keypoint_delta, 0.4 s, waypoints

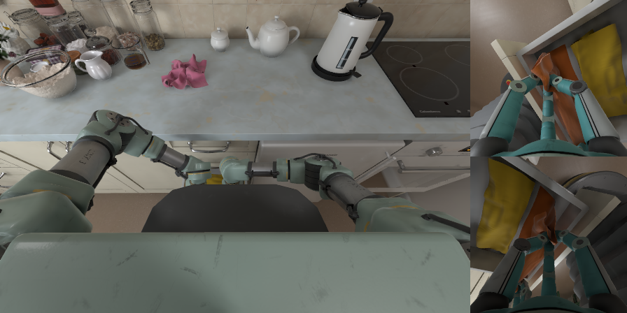R -11 779 244, 0 100 -7, 0 -7 -100, 0, tips 0 -3 148, 9 8 148, -5 4 148. L -189 780 243, -28 96 -7, -3 7 100, 2, tips 0 7 148, 8 -5 147, -8 -6 148. Base. Head 0 60. Camera 1386, 0 87 50, 100 0 0

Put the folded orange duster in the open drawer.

R500531499500508528500485420t500536471i460474457m538477456 L499530499498508523505486425t500464472i462523459m542525455 B500500500
